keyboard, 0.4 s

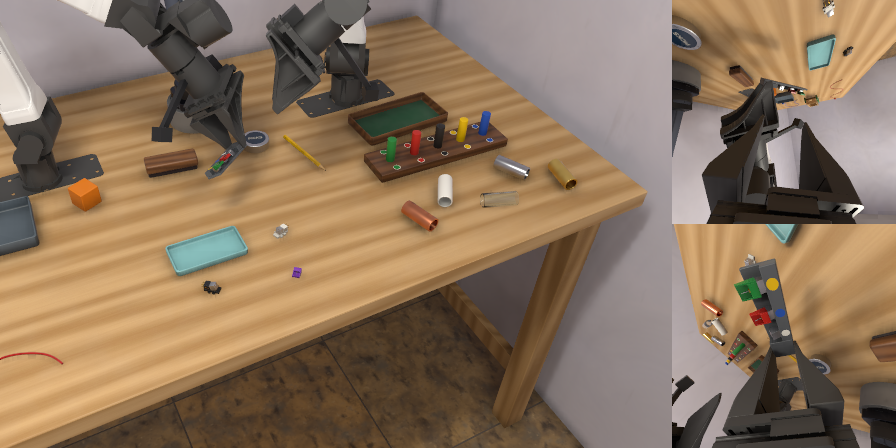R -146 657 888, 55 84 3, -82 53 20, 25. L -69 573 884, -75 61 -26, 8 -30 -95, 50. Camera 756, 2 68 73, 100 -3 0

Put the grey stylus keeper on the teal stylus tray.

R> d1 f9 s36 i7 e12 j5 x10 L> x1
